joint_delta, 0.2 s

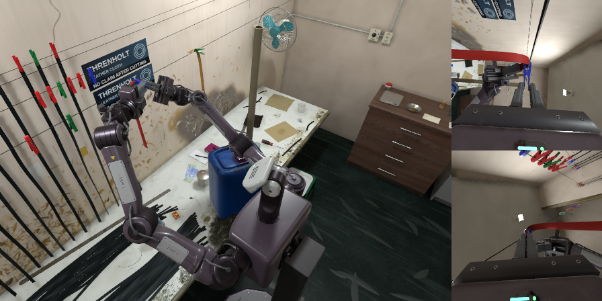R joints 92 10 -22 40 -42 43 -12, 676 -40 1113, 10 77 63, -18 64 -75, 2. L joints 116 20 -45 50 -60 18 -10, 624 8 1141, 45 -89 0, 0 0 100, 13. Torso joints 894. Base. Camera -182 538 1706, 45 -57 -69, -78 -63 1

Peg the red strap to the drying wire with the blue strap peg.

R501500500499500501500499 L500499500499501501499523
